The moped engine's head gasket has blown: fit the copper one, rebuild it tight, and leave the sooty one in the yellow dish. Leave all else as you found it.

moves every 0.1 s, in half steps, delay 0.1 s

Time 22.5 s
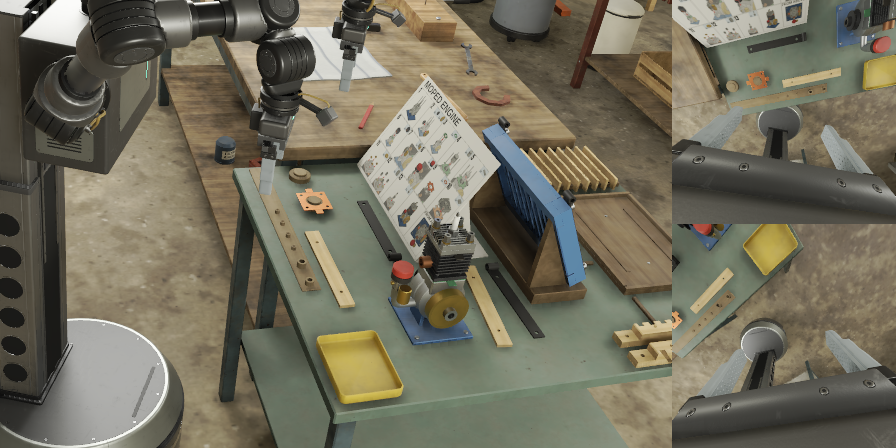C534 R505719598500600500488500401110e445651581 L539719703500600500488500401110e485653741

hold
R500496500 L500496500
R500488500e500488500 L500488500e500488500
R500474500e500474500 L500474500e501474502
R498460501e500460500 L498460501e501460502
R498450501e499454503 L498450501e498454496
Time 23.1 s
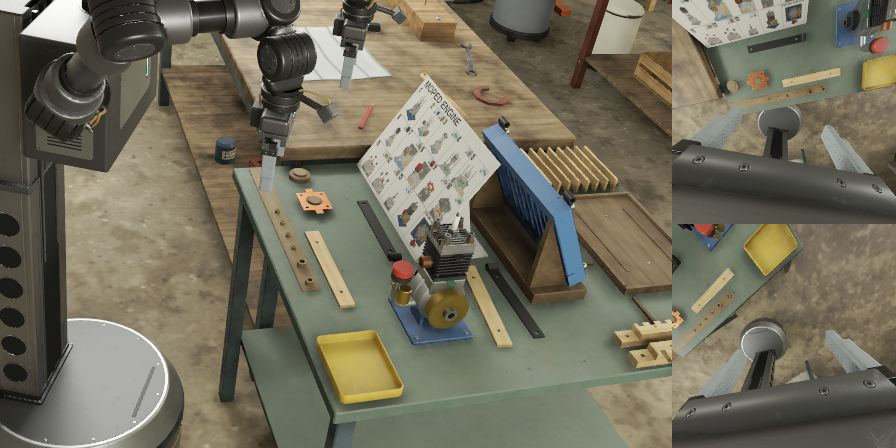C534 R505716598500600500488500401110e445648581 L539716702500600500488500401110e485651741

R498444501e498450505 L498444501e495452494
R500448500e500452504 L500448500e497454495
R500454500e501454502 L500454500e499456498
R500458500e500456500 L500458500e500456500
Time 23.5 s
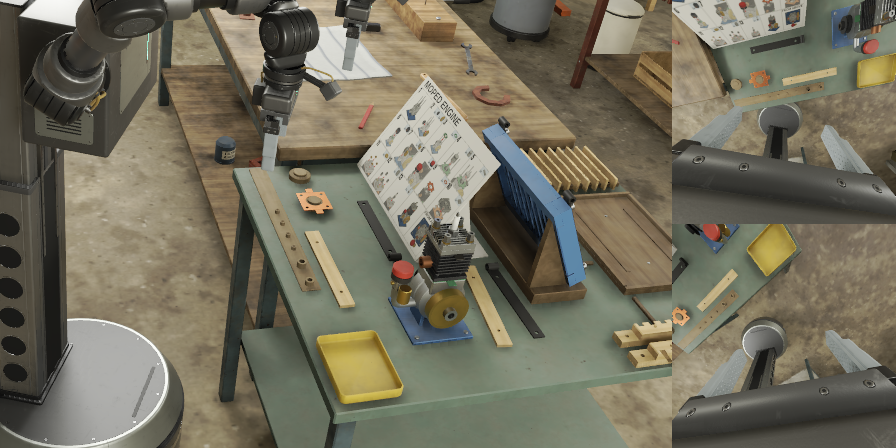C534 R505706598500600500488500401110e444639582 L539706703500600500488500401110e485641740

R500456500e500456500 L500456500e500454500
R500454500e500456500 L500456500e500456500
R500452500e500454500 L500454500e500454500
R498454501e500454500 L500454500e501454502
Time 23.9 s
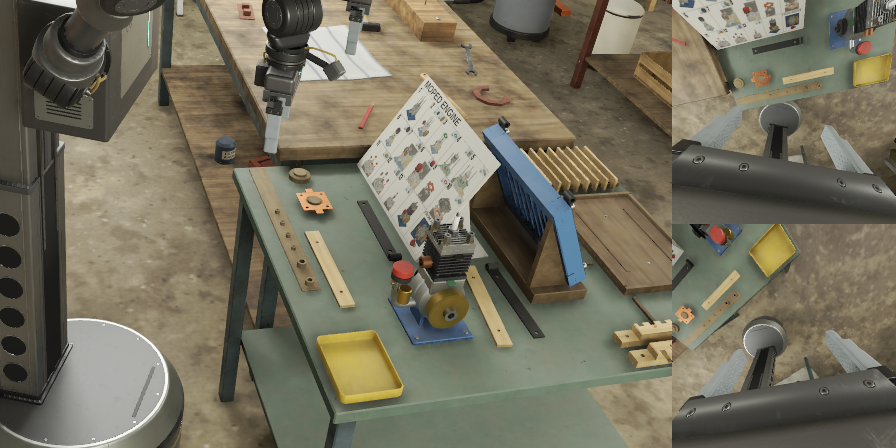C534 R505697598500600500488500401110e444630582 L539697702500600500488500401110e485632740

R499454503e500454500 L498454501e500454500
R501456502e500456500 L498456501e501456502
R500458500e502456499 L500456500e501456502
R500456500e502456499 L500456500e500456500
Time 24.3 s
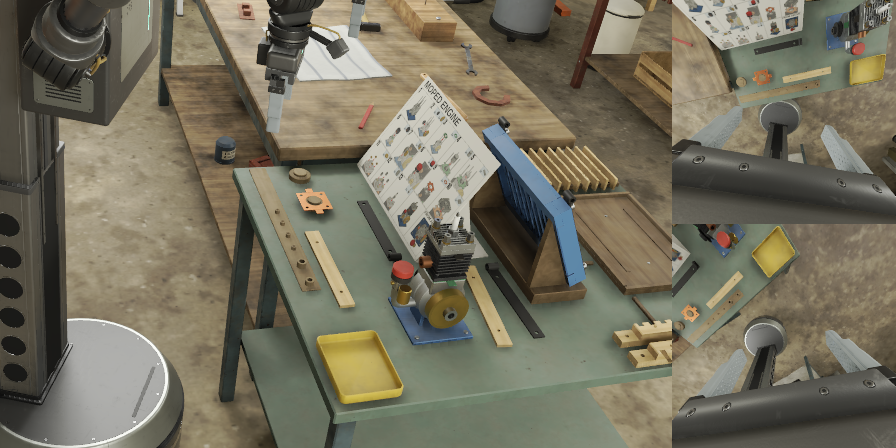C534 R505688598500600500488500401110e444620582 L539688702500600500488500401110e485623740

R500456500e500456500 L500456500e500456500
R500460500e501458497 L500462500e502458504
R498472501e503466492 L501472502e507462510
R500486500 L501486502e506478508
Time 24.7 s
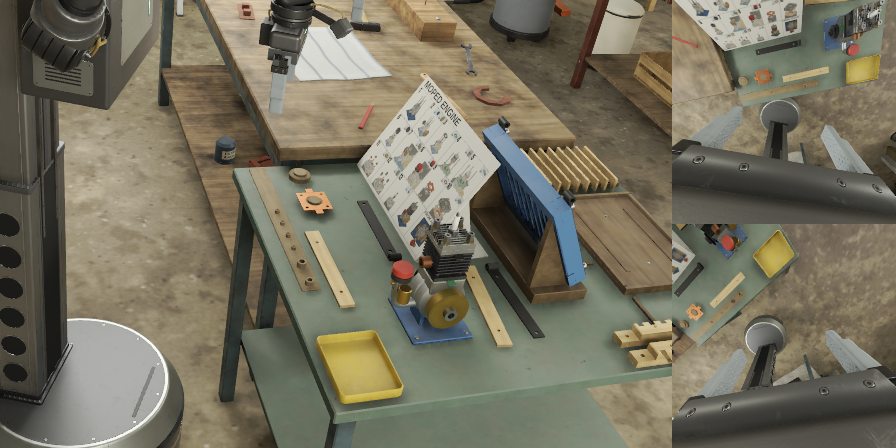C534 R505679598500600500488500401110e444612582 L539679702500600500488500401110e485614740

hold
L500500500
hold
R498498501
